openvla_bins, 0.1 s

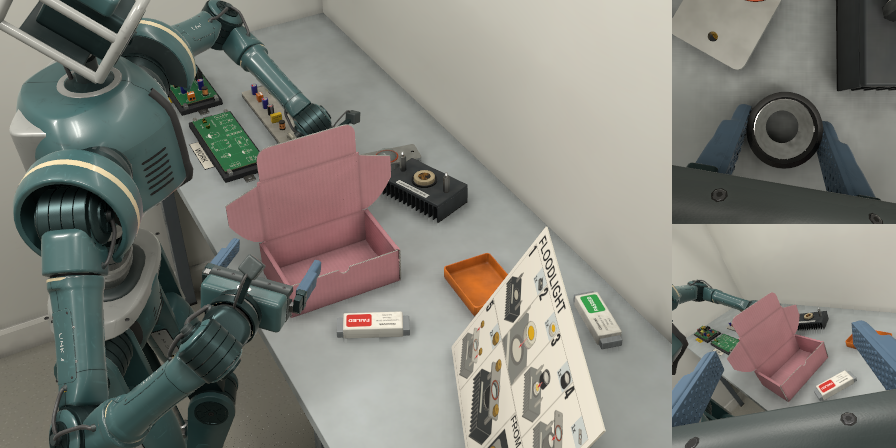R -86 49 1370, 32 -50 80, 94 24 -22, 110. L 41 -84 2137, 42 57 71, 52 48 -70, 55. Base. Camera 1267, -7 -79 -61

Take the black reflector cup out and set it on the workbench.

128 128 128 128 128 128 255 128 128 128 128 128 128 119 128 128 128
